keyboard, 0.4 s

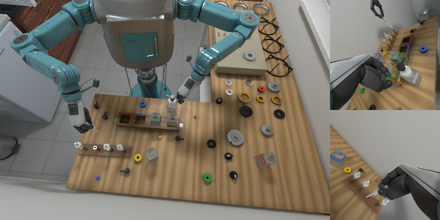R -314 639 233, 1 100 -1, 3 -1 -100, 1, tips 15 38 125, 24 53 126, 7 56 125. L 96 709 401, 0 100 0, 66 0 75, 9, tips 15 -35 124, 24 -58 125, 7 -59 125. Base. Camera 893, 1 90 43, 100 -1 0

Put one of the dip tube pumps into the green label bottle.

R> d26 r27 w38 q5 x1 thumb 0 1 -1 middle -1 0 -1 L> a77 f3 s39 q17 x9 thumb 0 2 1
